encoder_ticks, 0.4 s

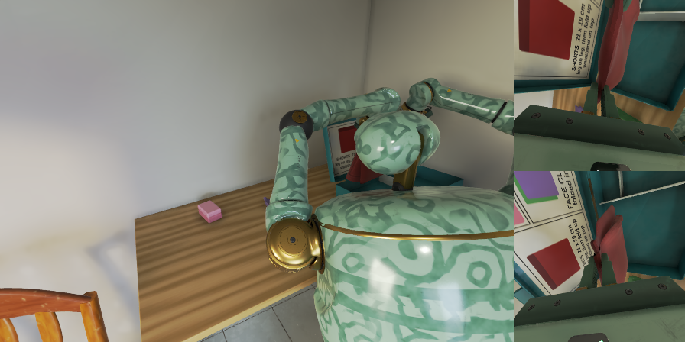R joints 151 44 -102 89 -96 92 -99, 654 -207 228, 39 27 -88, -80 -38 -47, 9. L joints 153 -5 -96 73 133 -104 42, 594 -88 229, 51 0 -86, -80 -37 -47, 8. Torso joints 87. Base. Camera -260 296 544, 92 1 -40, -2 -100 -8
3764,2553,893,3057,950,3100,919,9,3791,1992,956,2883,3566,860,2525,8,87,0,0,2048

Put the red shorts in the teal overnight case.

3735,2570,895,3094,936,3058,953,5,3771,2000,940,2923,3526,889,2548,5,87,0,0,2048
